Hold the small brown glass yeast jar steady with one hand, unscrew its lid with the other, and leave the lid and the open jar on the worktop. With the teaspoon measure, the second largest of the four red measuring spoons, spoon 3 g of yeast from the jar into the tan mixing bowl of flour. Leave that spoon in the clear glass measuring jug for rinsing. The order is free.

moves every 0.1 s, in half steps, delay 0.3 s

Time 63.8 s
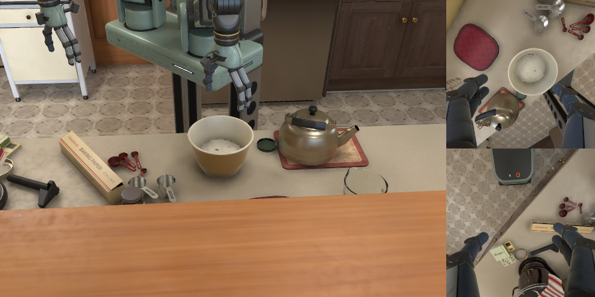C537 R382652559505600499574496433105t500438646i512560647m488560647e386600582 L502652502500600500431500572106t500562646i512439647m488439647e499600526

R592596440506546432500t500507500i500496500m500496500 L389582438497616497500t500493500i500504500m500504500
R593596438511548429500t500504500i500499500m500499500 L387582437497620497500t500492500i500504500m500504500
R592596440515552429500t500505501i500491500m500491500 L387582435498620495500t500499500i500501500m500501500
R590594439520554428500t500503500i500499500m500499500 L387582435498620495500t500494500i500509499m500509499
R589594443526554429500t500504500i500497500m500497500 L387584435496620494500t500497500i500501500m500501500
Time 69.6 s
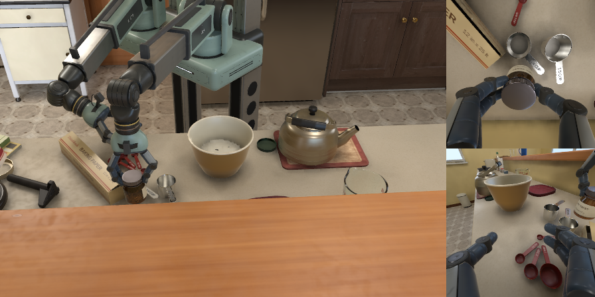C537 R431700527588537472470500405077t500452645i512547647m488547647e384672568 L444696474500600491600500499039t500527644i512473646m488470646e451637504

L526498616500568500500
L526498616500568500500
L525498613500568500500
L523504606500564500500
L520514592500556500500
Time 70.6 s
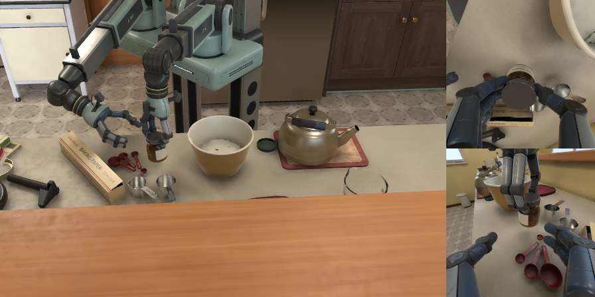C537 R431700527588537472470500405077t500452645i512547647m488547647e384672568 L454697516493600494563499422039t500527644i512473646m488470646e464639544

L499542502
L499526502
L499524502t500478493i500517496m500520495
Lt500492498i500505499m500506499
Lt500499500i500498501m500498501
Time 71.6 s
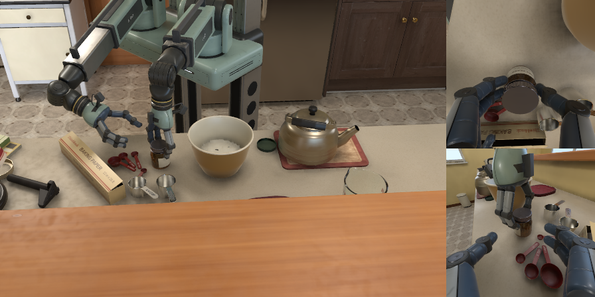C537 R431700527588537472470500405077t500452645i512547647m488547647e384672568 L455709520493600494557499418047t500532644i512470646m488467646e465648548

Lt500504500i500496500m500498500
Lt500499500i500501500m500502500
Lt500497500i500503500m500504500
L500492500t500494500i500505500m500505500
L500486500t500499500i500501500m500501500
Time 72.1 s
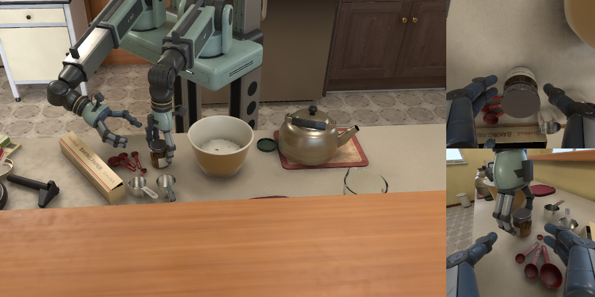C537 R431700527588537472470500405077t500452645i512547647m488547647e384672568 L455710520493600494557499418075t500546645i512455646m488454646e465649548

L500474500t500493500i500505500m500505500
L501462503t500501500i500500501m500500501
L501444503503502497500
L499432502504504495500m500499500
L498426499507506492500
L496430499508508490500
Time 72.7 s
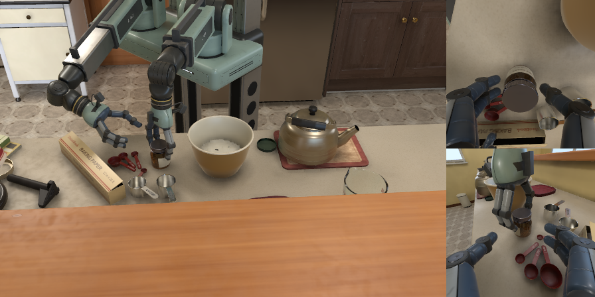C537 R431700527588537472470500405077t500452645i512547647m488547647e384672568 L455707520493600494557499418064t500540645i512460646m488459646e465646548

L496444499508508490500
L494458498505506491500
hold
hold
L499494502
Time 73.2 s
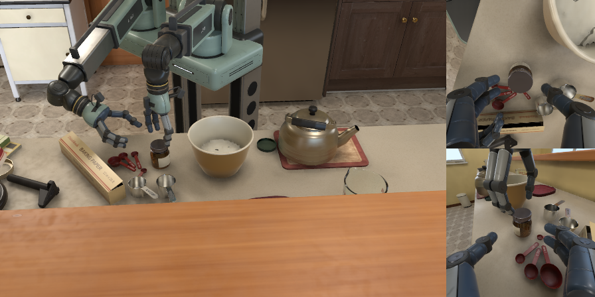C537 R431700527588537472470500405077t500452645i512547647m488547647e384672568 L455694520498600498554500416068t500543645i512458647m488458647e462636545

hold
hold
hold
R507502498 L498506499
R515508495 L498516499
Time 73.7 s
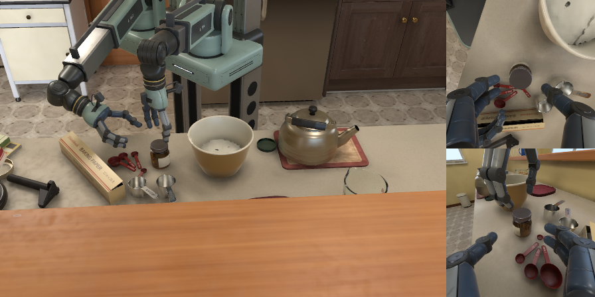C537 R431700527588537472470500405077t500452645i512547647m488547647e384672568 L455691520500600500553500415068t500543645i512458647m488458647e461634544

R532518488 L496534499
R547528481 L494548498500502500500
R559538479 L494552498
R564544477 L496550499
R563548478 L498536499
R561546480 L498524499
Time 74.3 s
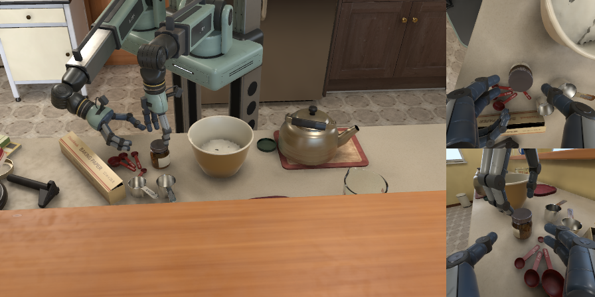C537 R435702526588537472470500405077t500452645i512547647m488547647e387674567 L454696520500600500553500415068t500543645i512458647m488458647e461637544

R553540483
R545532487
R533520491
R524512494
hold
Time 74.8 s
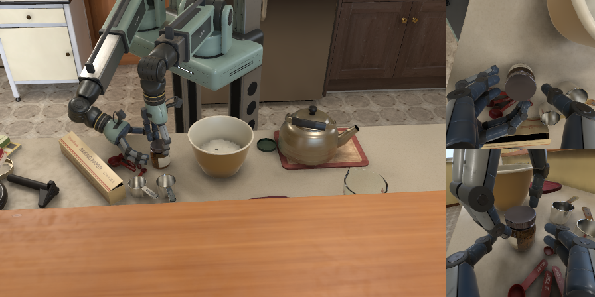C537 R447711521588537472470500405077t500452645i512547647m488547647e398682562 L454703519500600500552500415068t500543645i512458647m488458647e460643543

hold
hold
Rt500505500i500495500m500495500 Lt500495500i500505499m500505500
hold
Rt500505500i500495500m500495500 Lt500495500i500505499m500505500
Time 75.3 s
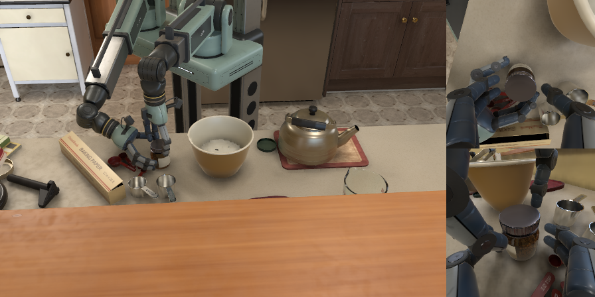C537 R452714520588537472470500405077t500453645i512547647m488547647e402684561 L454703519500600500552500415068t500543645i512458647m488459647e460643543

Rt500505500i500495500m500495500 Lt500495500i500505500m500505500
Rt500505500i500495500m500495500 Lt500495500i500505500m500505500
Rt500505500i500495500m500495500 Lt500495500i500505500m500505500
Rt500505500i500495500m500495500 Lt500496500i500505500m500505500
Rt500505500i500495500m500495500 Lt500496500i500504500m500505500
Rt500505500i500495500m500495500 Lt500501500i500504500m500505500
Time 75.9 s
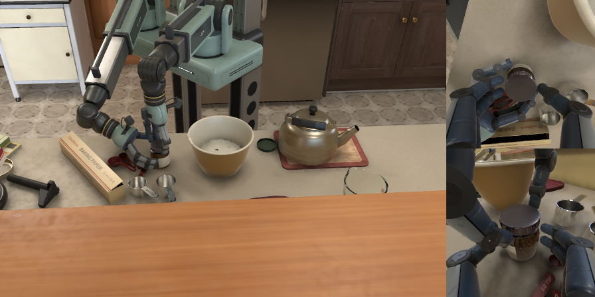C537 R452714520588537472470500405063t500460645i512540647m488540647e402684561 L454703519500600500552500415053t500536645i512465646m488465647e460643543

Rt500500501i500499500m500499500 Lt500501500i500501500m500499500
Rt500511498i500491498m500491498 Lt500488498i500508499m500509498
Rt500524493i500482496m500482496 Lt500475493i500516496m500518495
Rt500533488i500474493m500474493 Lt500467487i500524493m500526492
hold
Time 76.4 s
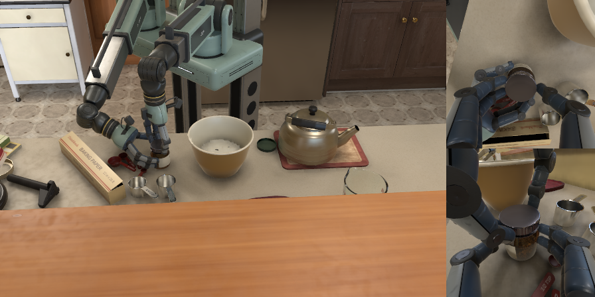C537 R452714520588537472470500405053t500465646i512535647m488535647e402684561 L454703519500600500552500415046t500533645i512470646m488469647e460643543

Rt500532488i500473493m500473493 Lt500468487i500525492m500527491
Lt500469488
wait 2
L499498502500488500500
L499498502500476500500
L499498502500466500500
L500498500500460500500
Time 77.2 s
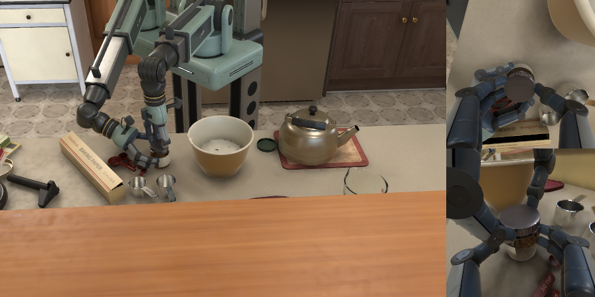C537 R452714520588537472469500405049t500467645i512533646m488533646e402684561 L454703519500600500552500415043t500530645i512471646m488470646e460643543

L500498500500456500500
L500498500500454500500
L500498500498454499500
L497498501498456499500
Rt500529490i500471491m500470491 L497498501498466499500
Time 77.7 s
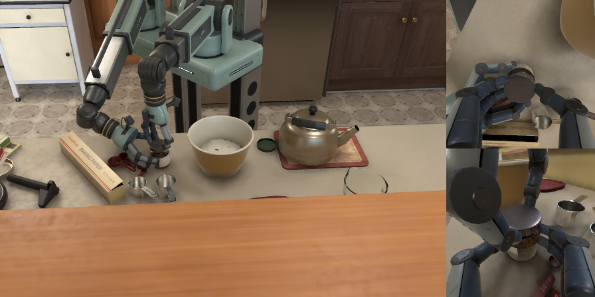C537 R452714520589537473471500404049t500468644i512534647m488535647e401684560 L454703519500600500568500427042t500530645i512472646m488469646e461643543

hold
hold
L500498500
hold
hold
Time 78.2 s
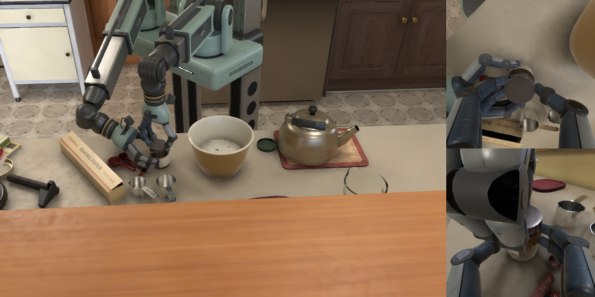C537 R452714520589537473471500404049t500469644i512535647m488535647e401684560 L454703519500600500584500446042t500530645i512473646m488469646e460643544

Lt500484496i500512498m500515497
Lt500499500i500501500m500501500
Lt500502500i500498500m500498500
Lt500504500i500496500m500496500
Lt500506500i500492500m500494500
Lt500506500i500492500
Lt500503500m500498500
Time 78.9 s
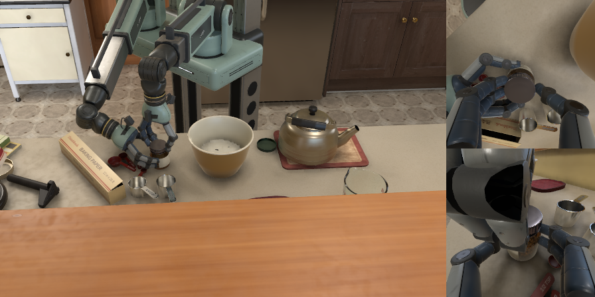C537 R452714519589537472470500404049t500469644i512535647m488535647e401684560 L454703519500600500585500447047t500533645i512470646m488467647e461643544

Li500498500
L497498501500514500500
L497498501500540500500
L499498502500564500500
L500498500500578500500
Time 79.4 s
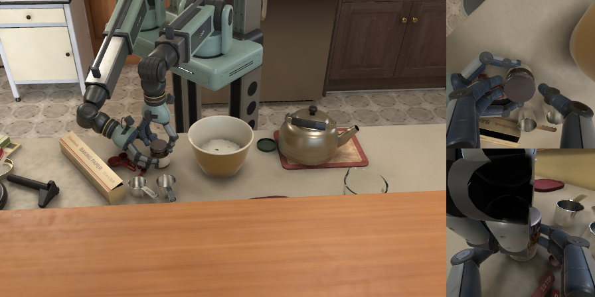C537 R452714520588537472470500405049t500468644i512534647m488534647e402684561 L454703519500600499585500448058t500538645i512463646m488462647e460643544

L500498500500568500500
L500498500500544500500
hold
hold
hold
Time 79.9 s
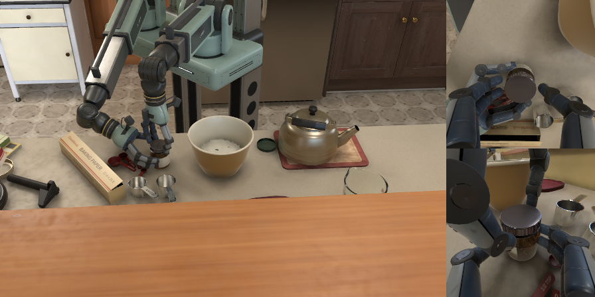C537 R452714520588537472470500405049t500468644i512534647m488534647e402684561 L454703519500600500560500420058t500538645i512463646m488462647e461643544

hold
Lt500495500i500505500m500505500
hold
Lt500495500i500505500m500505500
Lt500496500i500505500m500505500
Lt500500501i500505500m500505500
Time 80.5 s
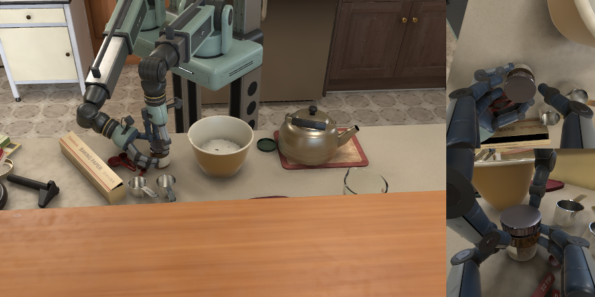C537 R452714520588537472470500405049t500468644i512534647m488534647e402684561 L454703519500600500552500415054t500536645i512465646m488465647e461643544

Lt500501500i500505500m500501500
Li500501500
Lt500487497i500507499m500509498
Lt500474492i500516495m500519495
Lt500467487i500524492m500526492
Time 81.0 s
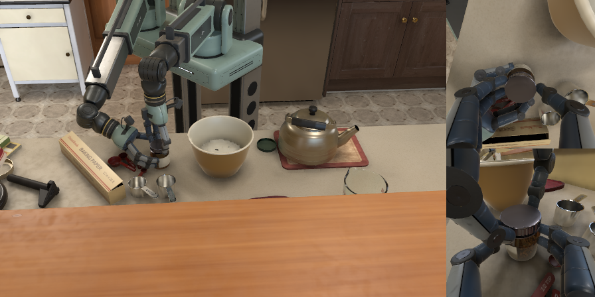C537 R452714520588537472470500405049t500468644i512534647m488534647e402684561 L454703519500600500553500415048t500534646i512471646m488469647e461643544

Lt500469488
Lt500468488i500525492m500527492
Lt500469488
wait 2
L497498501500490500500
L497498501500478500500
L499498502500466500500
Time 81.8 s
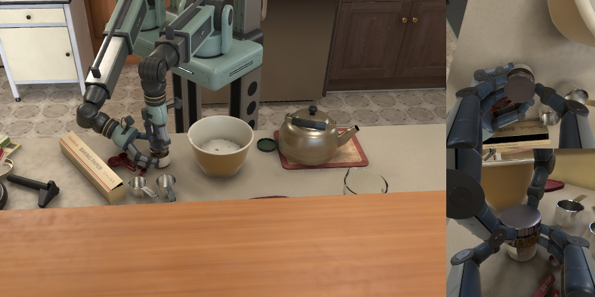C537 R452714520588537472470500405049t500468644i512534647m488534647e402684561 L454703519500600500552500415042t500530645i512472646m488470646e461643544

L499498502500458500500
L498498499500454500500
L498496499500454500500
L499496497500454500500i500521493m500528491
L499498497500456500500
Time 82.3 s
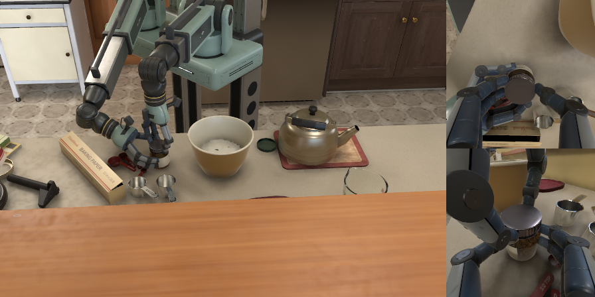C537 R452714519589537472470500405049t500468644i512534647m488534647e401684560 L454703519500600500566500425041t500530645i512474646m488470647e461643544

L497498497500466500500
hold
hold
L499498497498496499500
hold
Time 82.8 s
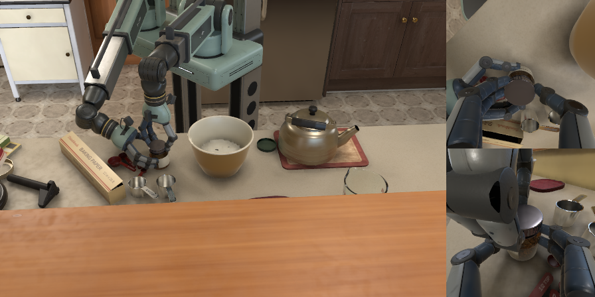C537 R452714519589537473470500404049t500469644i512535647m488535647e401684560 L454703520500600500584500445040t500529644i512476646m488469647e461643544

hold
Lt500484495i500510497m500515496
Lt500501500i500501500m500501500
Lt500502500i500498500m500498500
Lt500504500i500497500m500496500
Lt500507500i500490500m500494500
Lt500508500i500489500
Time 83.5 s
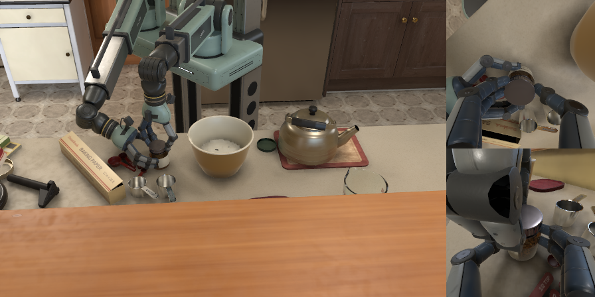C537 R452714519589537472470500405049t500469644i512535647m488535647e401684560 L454703520500600500585500447042t500530645i512474646m488468647e461643544

Lt500504501i500490500m500498500
Li500496501
L499498502500514500500i500500501
L499498502500538500500
L499498502500562500500
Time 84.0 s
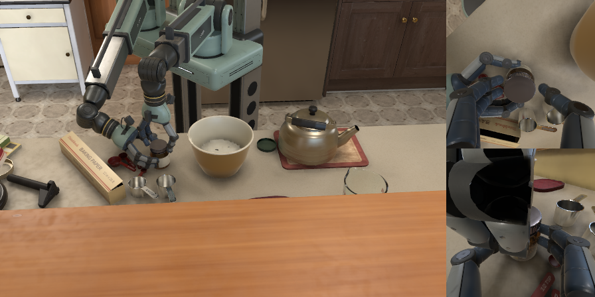C537 R452714520588537472470500405049t500468644i512535646m488534647e402684561 L454703519500600500585500448059t500539645i512463646m488462647e460643543

L498498499500578500500
L498498499500570500500
L498498499500546500500
hold
L499498502
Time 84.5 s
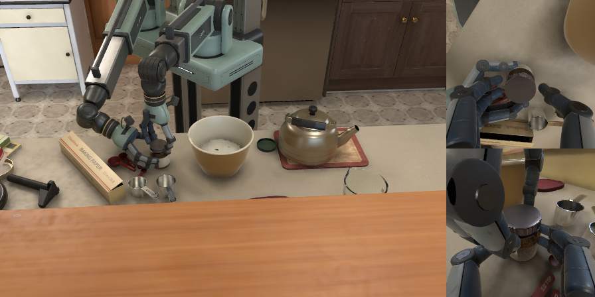C537 R452714520588537472470500405049t500468644i512535646m488534647e402684561 L454703519500600500568500427059t500538646i512463647m488462647e461643544

hold
hold
Lt500495500i500505500m500505500
hold
Lt500495500i500506500m500505500
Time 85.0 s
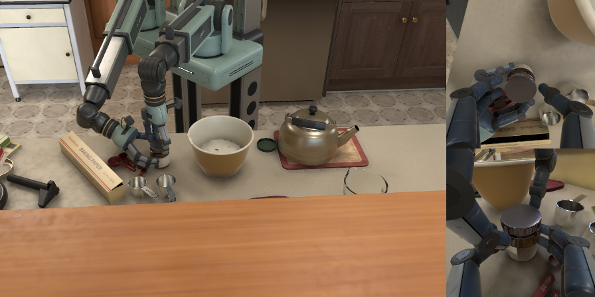C537 R452714520588537472470500405049t500468644i512535646m488534647e402684561 L454703519500600500552500415059t500538646i512463647m488462647e460643543

Lt500495500i500506500m500505500
Lt500495500i500506500m500506500
Lt500500499i500506500m500506500
Lt500498499i500502499m500502499
Lt500486496i500510497m500510497
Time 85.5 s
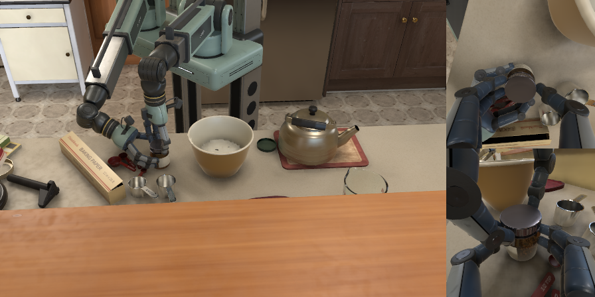C537 R452714520588537472470500405049t500468644i512534646m488534647e402684561 L454703519500600500552500415046t500533646i512470647m488468647e461643543

Lt500473491i500518494m500518494
Lt500466487i500524492m500525492
Li500524492m500525492
Rt500529491m500471491 Lm500526492
Li500525492
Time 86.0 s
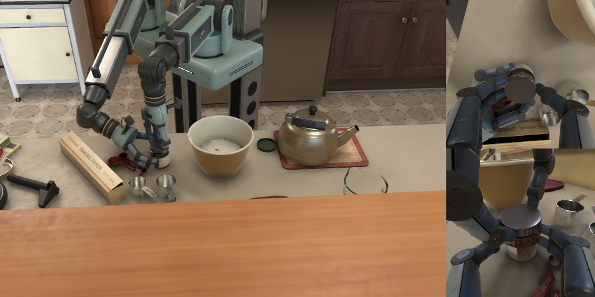C537 R452714520588537472470500405049t500468644i512534646m488534647e402684561 L454704519500600500552500415043t500531645i512472646m488470646e461643543

hold
hold
L500496500500488500500
L500496500500476500500
L500496500500466500500
L498496499500460500500
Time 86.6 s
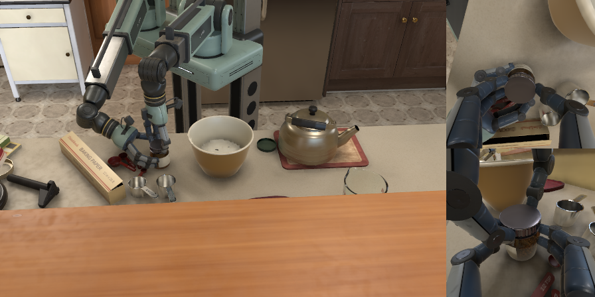C537 R452714520588537472470500405049t500467645i512534646m488534646e401684561 L454704519500600500553500415042t500530645i512473646m488470646e461643543

L498496499500456500500
L498496499498454499500
L500496500498454499500
L500496500498458499500
L500498500500470500500
